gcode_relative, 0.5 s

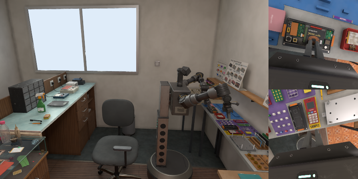R 476 -299 1014, 25 0 -97, 0 -100 -1, 13. L 504 236 893, 50 -1 -87, -1 -100 0, 10. Base. Camera -318 -1877 1754, -7 96 -29, 100 7 0

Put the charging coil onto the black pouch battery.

T2 G91 G1 X-0.1 Y0.2 Z-0.5 A0.0 B0.0 C0.0 S25.1
